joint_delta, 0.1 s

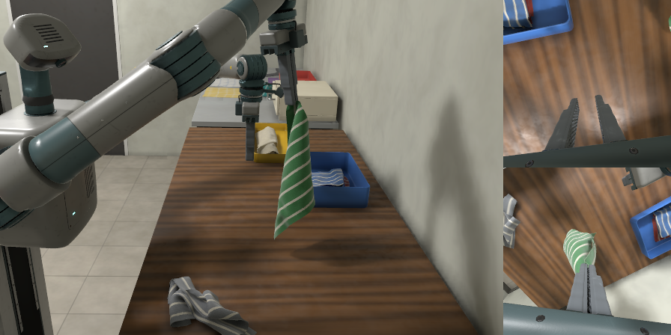R joints 125 -3 -86 54 -70 106 -85, 627 86 406, 17 0 -99, 55 83 10, 2. L joints 114 55 -95 113 -72 97 60, 525 304 182, 0 0 -100, 2 -100 0, 30. Torso joints 567. Base. Camera 567 -1032 676, -3 93 -37, 100 4 2

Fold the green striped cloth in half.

R500500500500500500499498 B500500500
